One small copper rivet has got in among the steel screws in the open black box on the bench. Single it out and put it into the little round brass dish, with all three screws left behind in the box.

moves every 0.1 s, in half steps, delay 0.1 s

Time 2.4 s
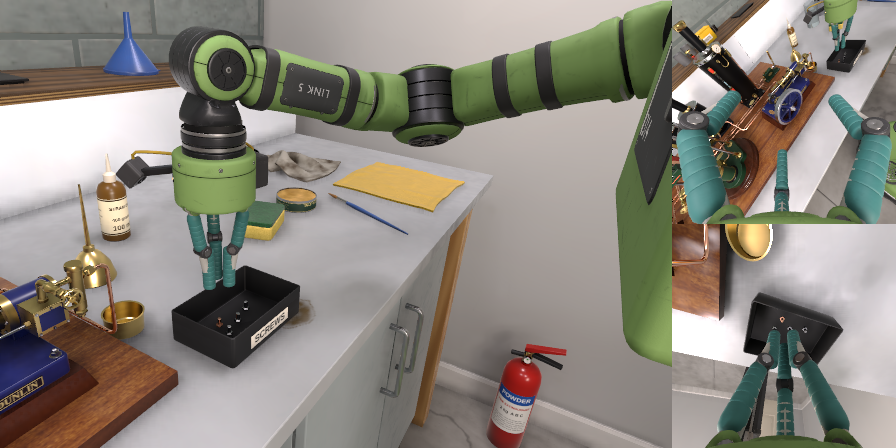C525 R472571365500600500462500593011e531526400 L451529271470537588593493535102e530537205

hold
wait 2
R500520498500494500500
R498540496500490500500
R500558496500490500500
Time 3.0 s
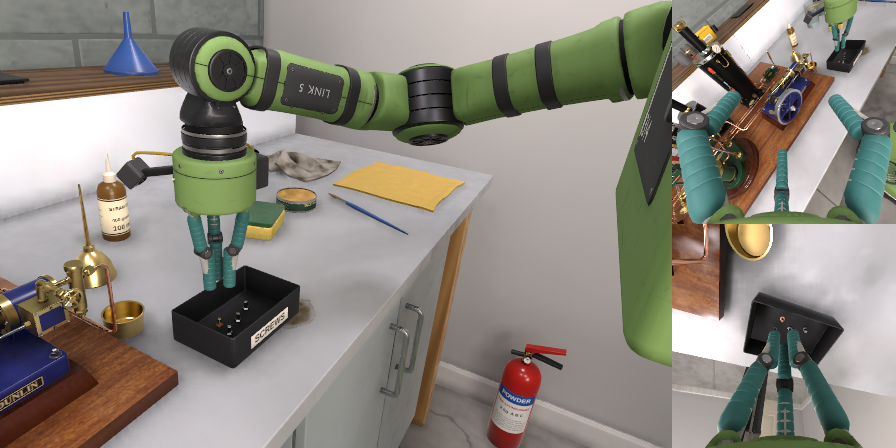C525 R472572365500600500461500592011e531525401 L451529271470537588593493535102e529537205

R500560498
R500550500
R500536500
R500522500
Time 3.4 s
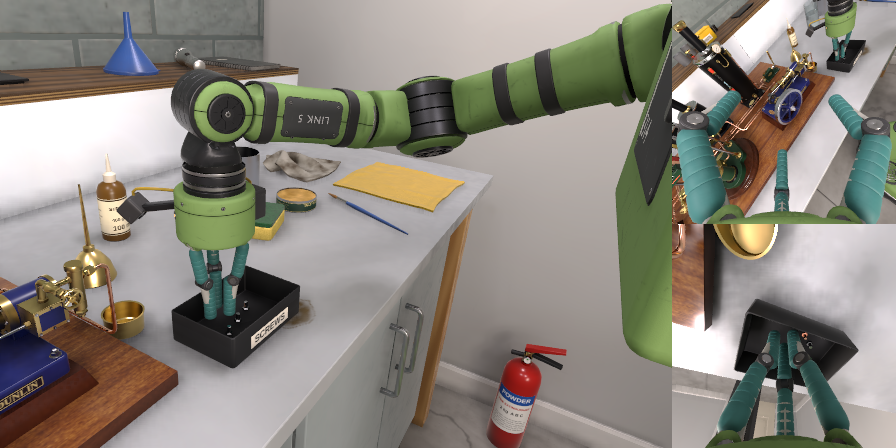C525 R472582364500600500457500591011e532529399 L451529271470537588593493535102e529537205

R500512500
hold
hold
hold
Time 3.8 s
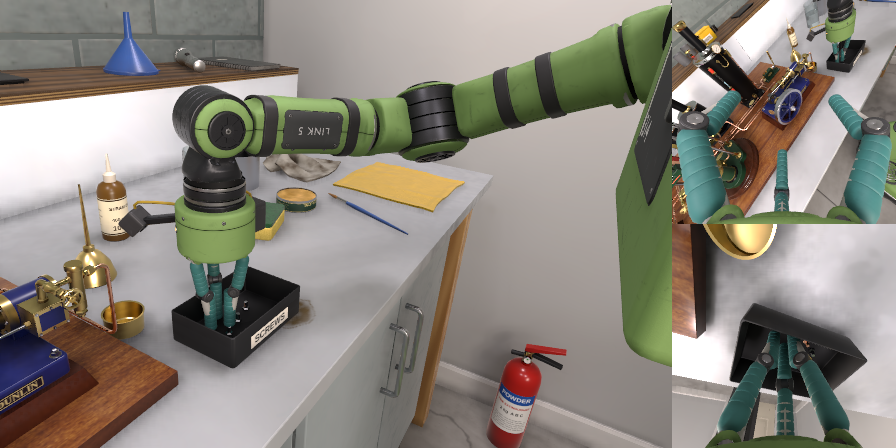C525 R472585364500600500457500590011e533530399 L451529271470537588593493535102e529537205

R500486500
R500474500500502500500
R500470506500510500500
R504476512500520500500
R506484518500528500500
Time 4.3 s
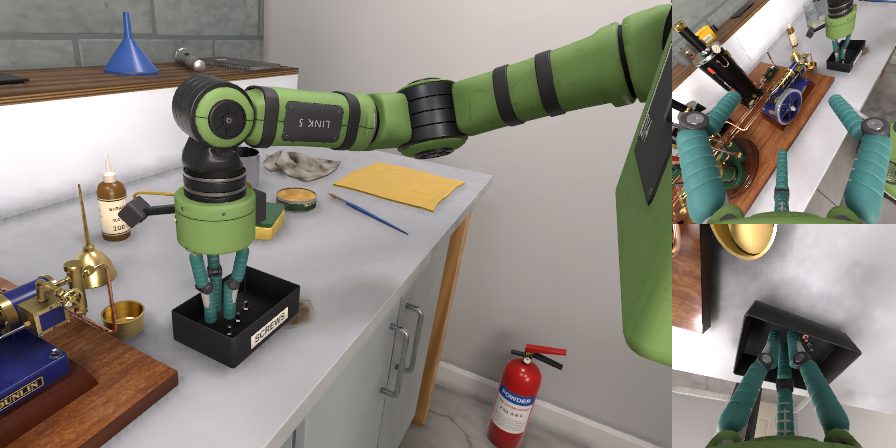C525 R472582364500600500459500591011e532529400 L451529271470537588593493535102e529537205

R508490522500534500500
R508496526500536500500
R510500526500536500500
R508504522500532500500
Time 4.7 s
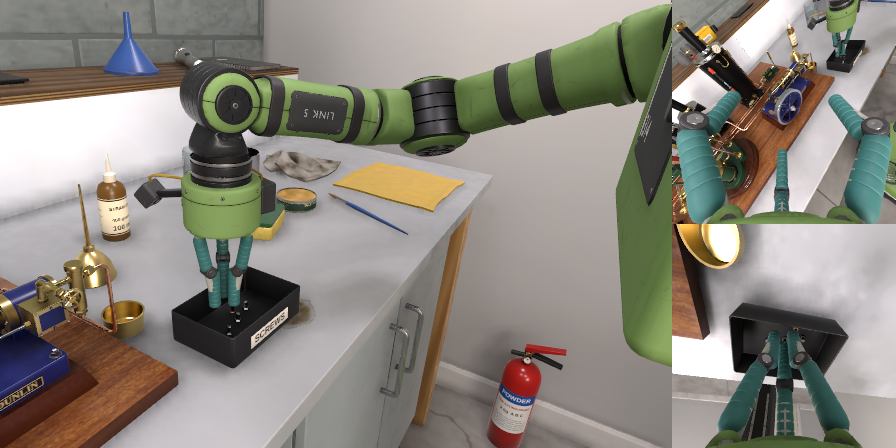C525 R473579368500600500477500597011e534529402 L451529271470537588594493535102e529537205

R506510516500528500500
R504518510500518500500
R502524504
R500526500
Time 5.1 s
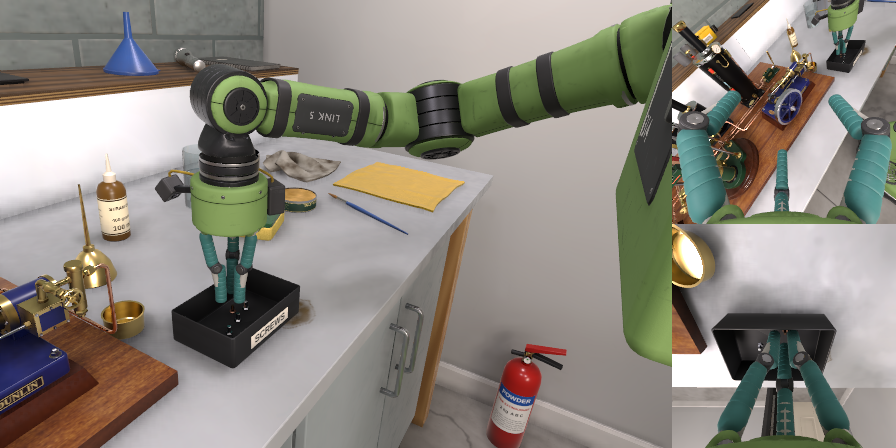C525 R474581371500600500494500600011e536531404 L451529271470537588593493535102e529537205

R500522500
hold
R500506500
hold
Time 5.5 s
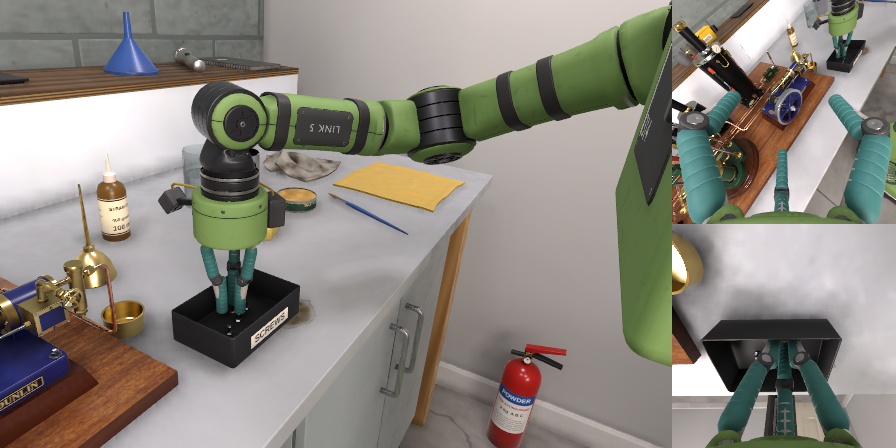C525 R474585371500600500495500600011e537532403 L451529271470537588593493535102e530537205

hold
hold
R500500500500500500495
hold
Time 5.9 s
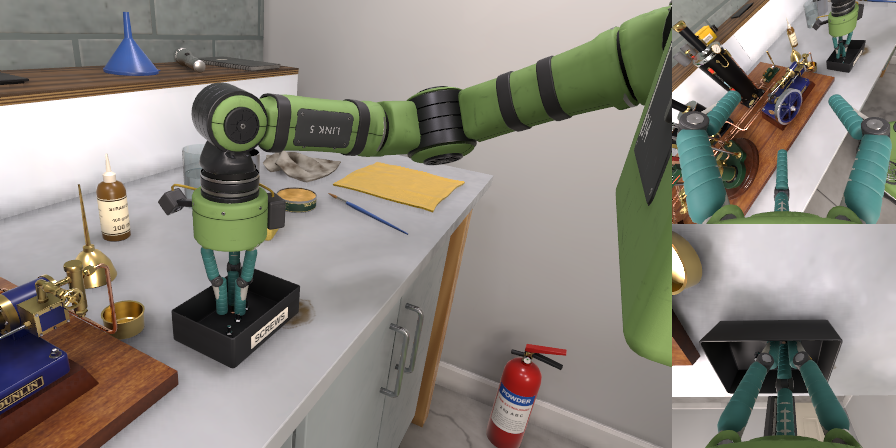C525 R474585371500600500495500600011e537532403 L451529271470537588593493535102e529537205

hold
R500500500500500500497
hold
hold
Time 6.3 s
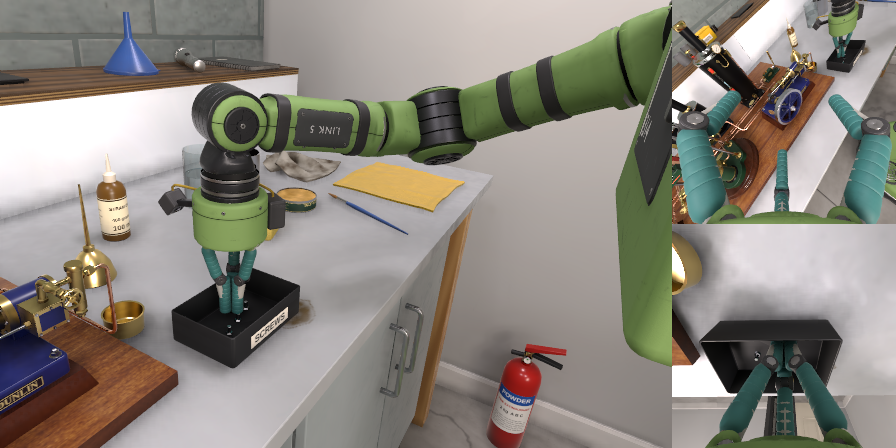C525 R474585371500600500495500600003e537532403 L451529271470537588593493535102e529537205

hold
hold
R500488500
R500472500
R498448500e492484502
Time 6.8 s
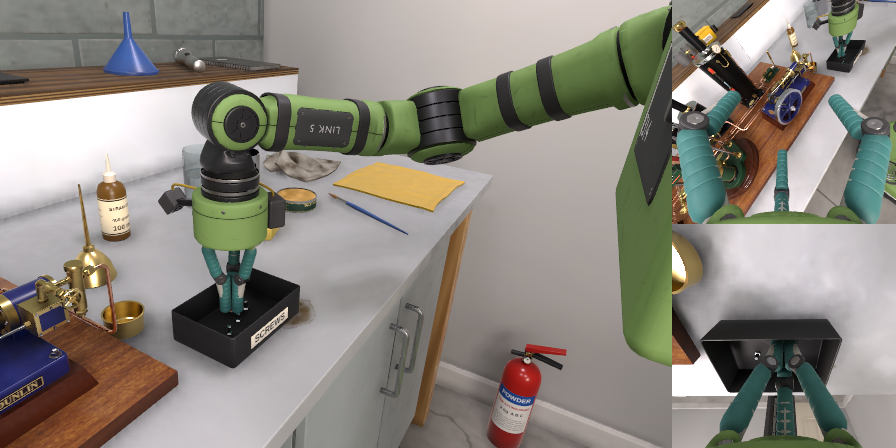C525 R474584371500600500495500600003e537532403 L451529271470537588593493535102e529537205

R490432496
R458434486498500502500
R424450474498500504500
R396474464498500506500
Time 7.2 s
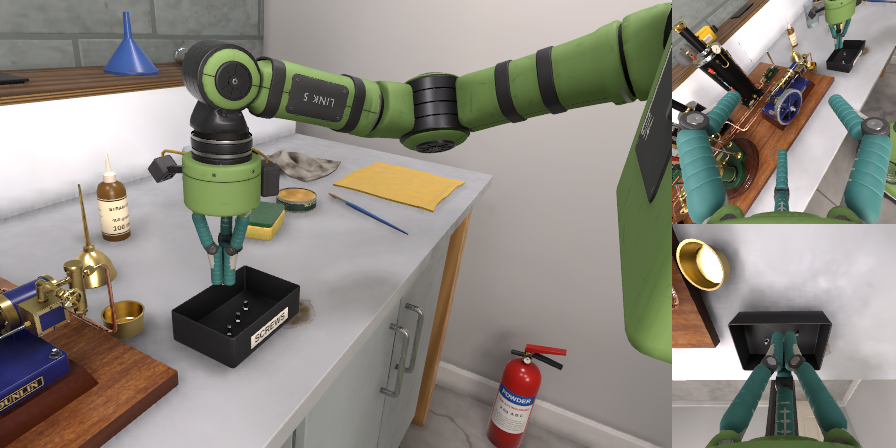C525 R470573370499600500495500600003e534528403 L451529271470537588593493535102e530537205

R386494459500500508500
R396510464500500510500
R414520472500500510500
R442522482500500508500
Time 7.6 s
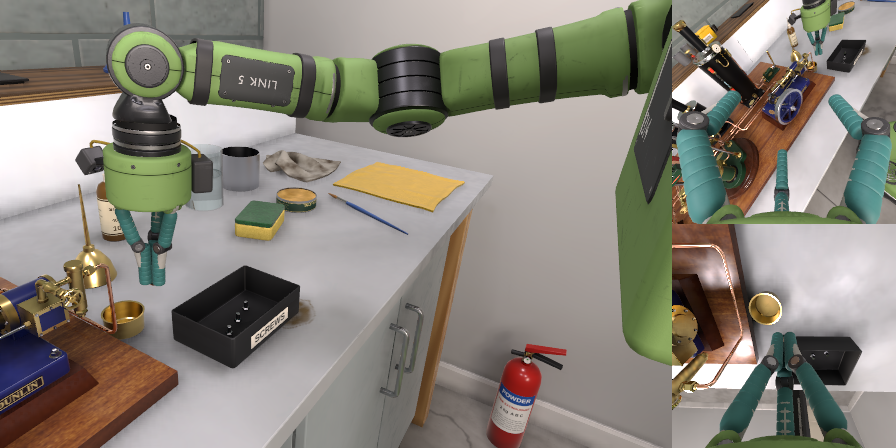C525 R452572363495600498495501600002e522520388 L450529271470537588593493535102e530537205

R466520490
R484514498
hold
R498502500500500502500
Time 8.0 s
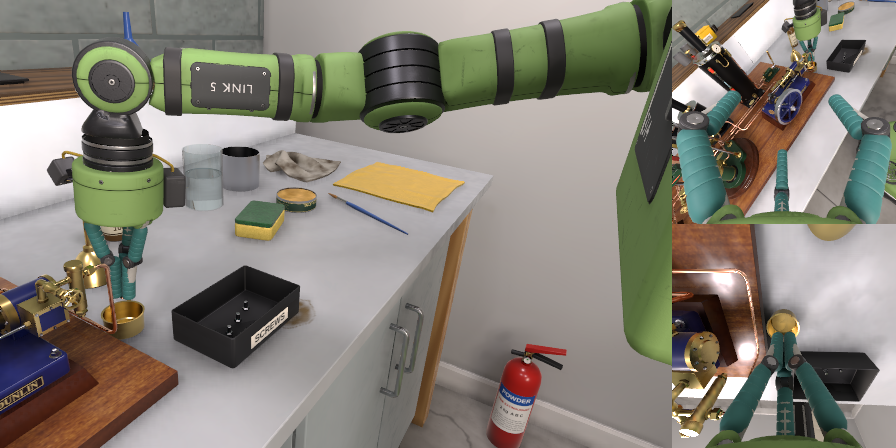C525 R446575361493600498495501600002e518517378 L451529271470537588593493535102e530537205

hold
hold
hold
hold
R498516498
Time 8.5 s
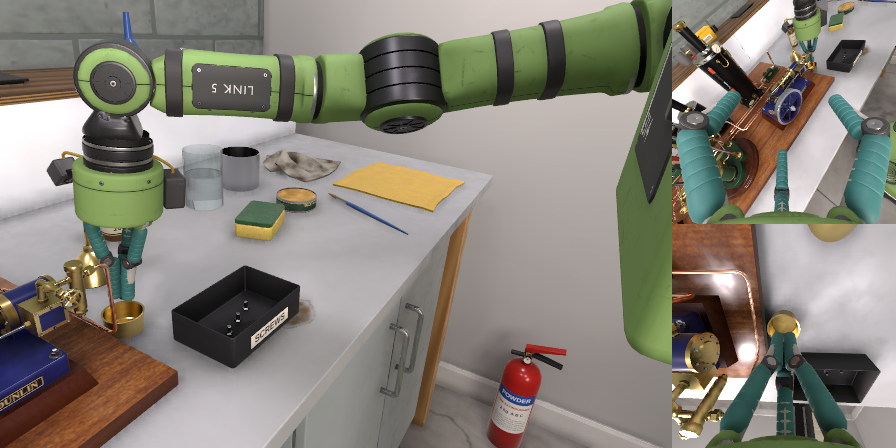C525 R446575361492600498495501600002e519517378 L451529271470537588593493535102e530537205

R498530498
R498542496
R498542498
R498536498
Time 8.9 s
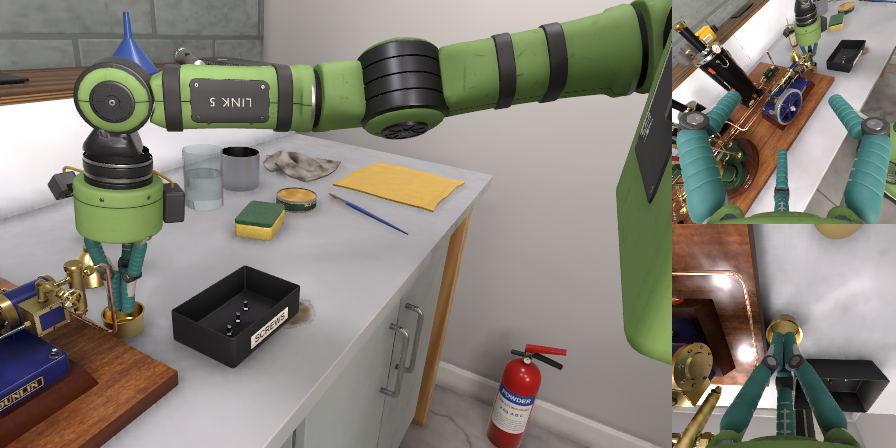C525 R446580361492600498495501600002e518518376 L451529271470537588593493535102e530537205

R498528500
R498516500
R500510500
hold
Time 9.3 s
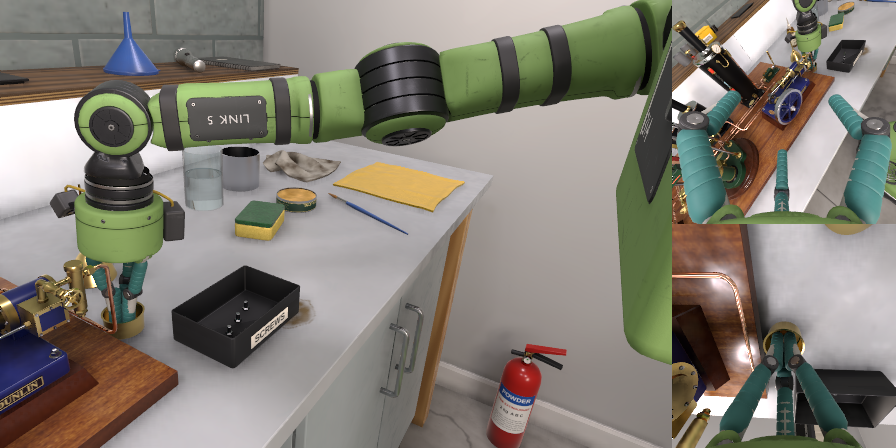C525 R445585361492600498495501600002e518519373 L451529271470537588593493535102e530537205

hold
hold
R500500500500500500506
hold
